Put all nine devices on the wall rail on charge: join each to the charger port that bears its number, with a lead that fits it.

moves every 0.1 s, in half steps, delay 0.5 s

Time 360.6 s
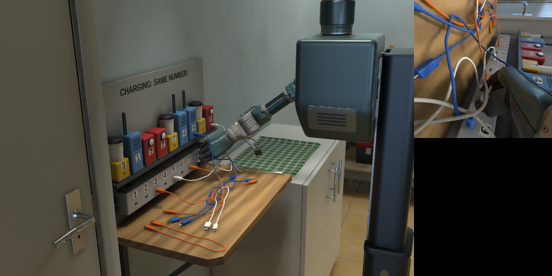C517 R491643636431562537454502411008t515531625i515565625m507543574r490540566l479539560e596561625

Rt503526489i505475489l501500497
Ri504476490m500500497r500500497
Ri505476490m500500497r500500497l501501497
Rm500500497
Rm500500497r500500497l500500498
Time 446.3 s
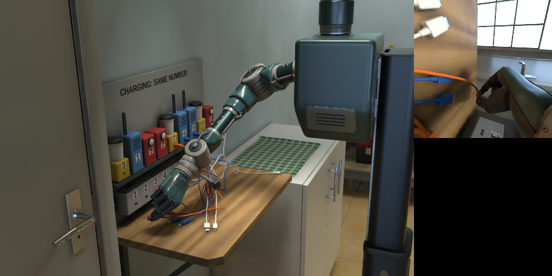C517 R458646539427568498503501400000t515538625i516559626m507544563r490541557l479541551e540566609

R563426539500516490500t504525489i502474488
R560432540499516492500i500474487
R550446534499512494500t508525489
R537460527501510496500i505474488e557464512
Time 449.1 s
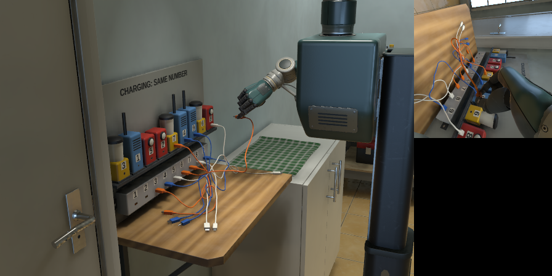C517 R526601634435570531456500410000t517537625i517558626m507546563r490543555l478542551e638552610

R444514507t502522491i504478491
R465504503500500503500t502524489i505476489
R486500499t502525489i505475489
Rt501517493i503482493
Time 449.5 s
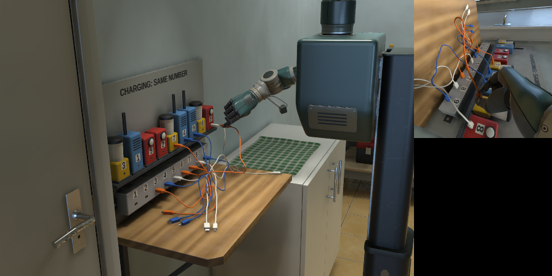C517 R512610640434567533456501410000t517537625i516559626m507546563r490543555l478542551e624543620

Rt500512496i502488496
hold
R500498497
hold
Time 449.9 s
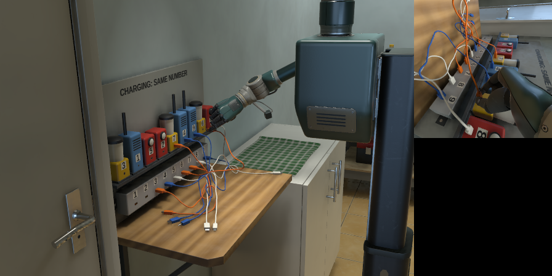C517 R501614643433566534456501410000t517538624i516559626m507546563r490543555l478542551e610540625

R500498497500496500500
R498496496498490496500
hold
R498496496500496497500
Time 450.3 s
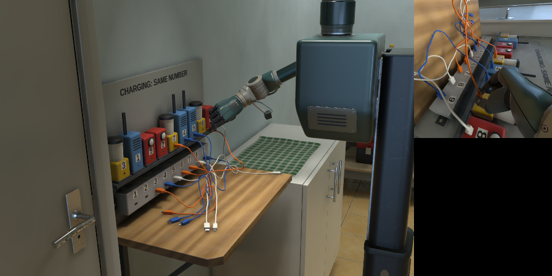C517 R501614643432566534456501410000t516537625i516559626m507546563r490543555l478542551e609540625

hold
hold
hold
hold
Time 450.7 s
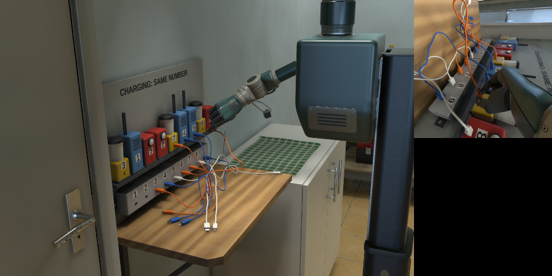C517 R501613643432567530460501408000t516537625i516559626m507546563r490543555l478542551e608540626

hold
R501498496500502500500
R502498497500504500500
R501498498t499513496
R498498499
R496498499
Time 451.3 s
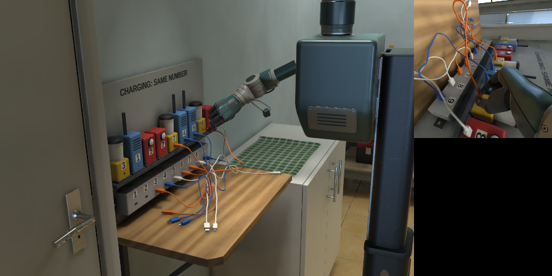C517 R500613642432568529461501408000t516537625i516559626m507546563r490543555l478542551e607540626

R496498499
R496496499
R496496499
R496498499
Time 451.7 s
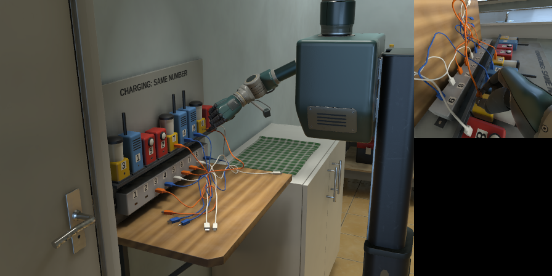C517 R501613643433568531459501409000t516537625i516559626m507546563r490543555l478542551e608540626

R496498499
Rt501514495i502486495
Rt502516494i503484494
Rt502519493i503481493
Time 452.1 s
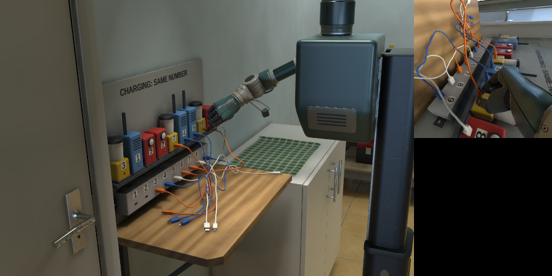C517 R499613643433568531459501409000t515537625i516559626m507546563r490543555l478542551e607540626

Rt502521491i504479491
Rt502523490i504477490
R497498498502502501500t503532484i506468483m500499500r500500501l501499500
R498500496503506505500t505536481i505463479
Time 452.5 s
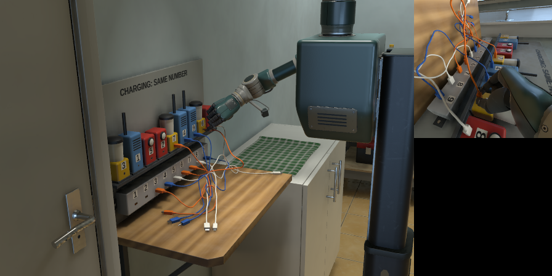C517 R499613643433568531459501409000t515537625i516559626m507546563r490543555l478542551e606540626

R497500498504508508500i504463478
R494498501t506536481
R492498504t507536480i507463478
R489496507
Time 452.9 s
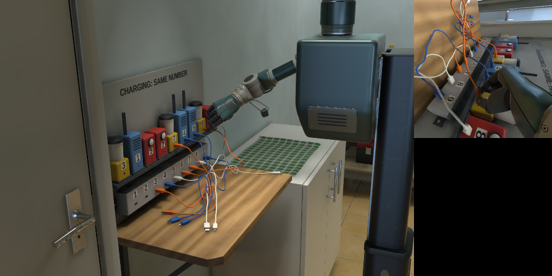C517 R499613644433568531459501409000t515538624i519559626m507546563r490543555l478542551e606540626

R488496509
R487498510e493510499
R486498512e492512501
R483498512e492506501
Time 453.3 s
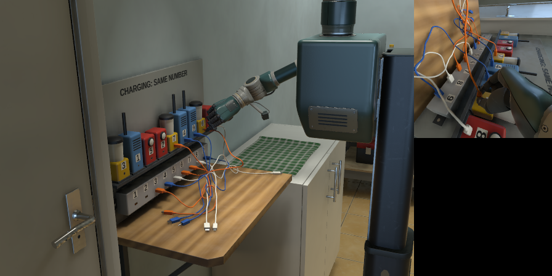C517 R499614644432565534456501410000t514539624i517559626m507545563r490543556l478542551e607542626

R480498512e489506501
R480500512e489510501
R483498512
hold
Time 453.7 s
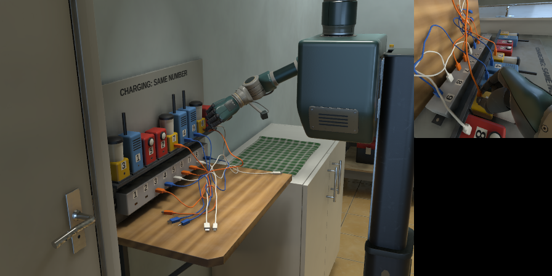C517 R498614644432565534456500410000t515539624i517559626m507545563r490543556l478541551e606542626

hold
R493498505
R501498498t503527487i505470486
R501498498t501510497i501489497
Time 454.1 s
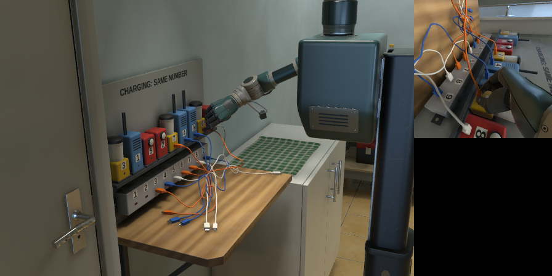C517 R497614645432565534456500410000t516540624i516560626m507545563r490543556l478541551e605544626

Rt501500500i500501500
Rt501499500
Rt500499500i500501500
R500498497t500498499i500501499
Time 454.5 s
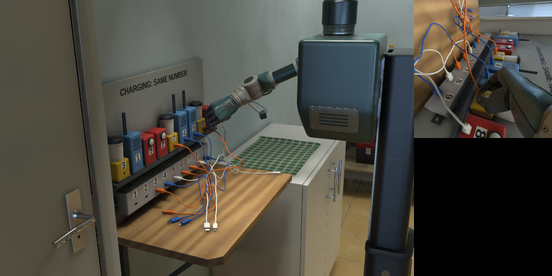C517 R497614645432565534456501410000t516540624i516560626m507545563r490543556l478541551e606544626

Rt500493499i500504499m500500502r500499501l500499501
Rt499492500i499504499r500500503l501497503
Rt499494501i499502500m500498507r500499504l500498505
Ri499499500m499498508
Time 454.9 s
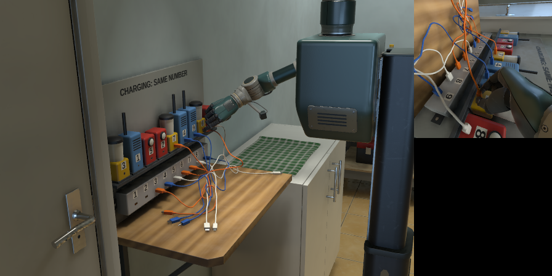C517 R497614645432565534456501410001t516538624i516562626m507545563r490543556l478541551e607544626

Ri500498500m499499507r500497504l500500502
Ri500498500m499501504r500498504l501500502
Rm500500502r500499504
Rm500501502
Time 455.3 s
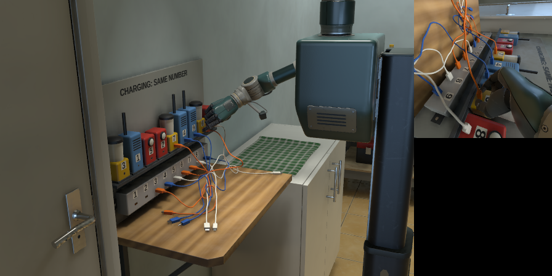C517 R497614645432565535455501411010t516530624i515566625m507544566r490543559l479539554e607544626

Rr500500502l500500502
hold
R507494495l500500502
R512488491
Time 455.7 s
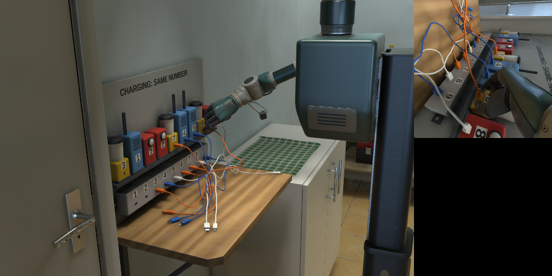C517 R497614645432565535455501411009t515530624i515565626m506543573r490540564l479539557e607544626

R521478486
R530472478t500498500i500502500
R542482462
R547498443
R538512423
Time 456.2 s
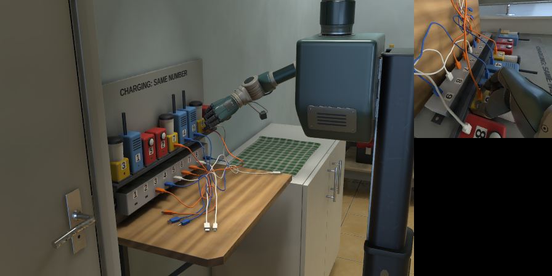C517 R497613645432565535455501411010t515530624i515564626m506544574r490540566l479539559e608544626

R520520406
R499526400500496500500
R487530400500492500500
R479532404498488499500
